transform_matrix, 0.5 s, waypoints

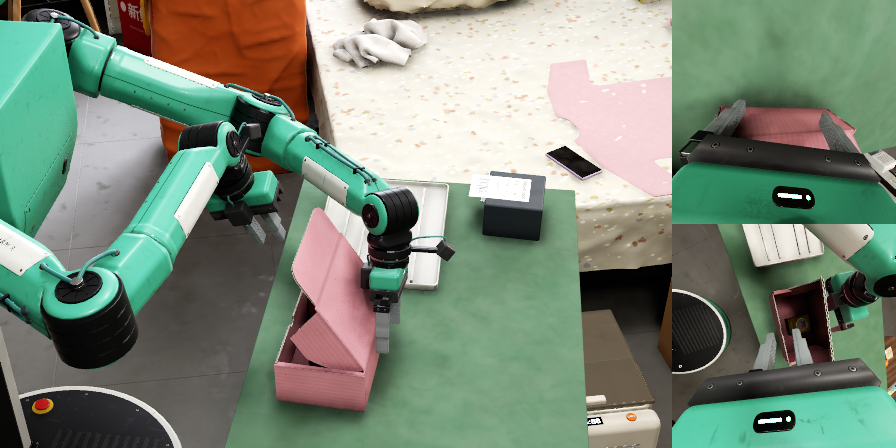R 531 -74 241, 33 24 -91, 94 -11 31, 25. L 724 -84 63, 2 -31 -95, -7 -95 31, 110. Base. Camera 843 -1443 1290, -12 80 -59, 99 13 -2
right matrix: 0.029 0.944 0.328 0.531 0.964 -0.114 0.242 -0.074 0.265 0.309 -0.913 0.241; gripper: 0.025
left matrix: 0.997 -0.073 0.022 0.724 -0.062 -0.949 -0.308 -0.084 0.044 0.306 -0.951 0.063; gripper: 0.110
base: 0.000 0.000 0.000

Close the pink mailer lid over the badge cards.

right matrix: -0.007 0.951 0.308 0.536 0.967 -0.072 0.245 -0.072 0.255 0.299 -0.920 0.237
left matrix: 0.997 -0.073 0.020 0.718 -0.063 -0.950 -0.307 -0.084 0.041 0.304 -0.952 0.057
